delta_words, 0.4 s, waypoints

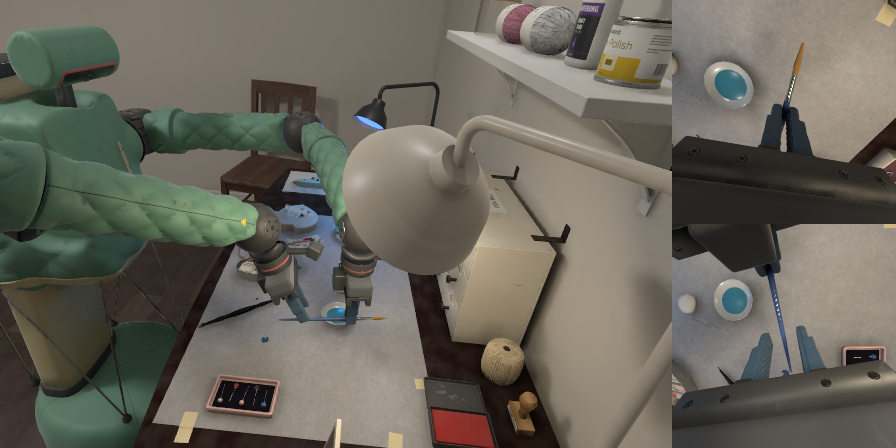R -32 561 631, 41 91 4, 10 0 -100, 32. L 68 582 643, -3 100 0, 10 0 -100, 8. Camera 667, 3 49 87, 100 -6 0

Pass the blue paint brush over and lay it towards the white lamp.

R right 10 down 20 away 1 tipaway 0 L up 1 near 1 tipaway 0 close 8
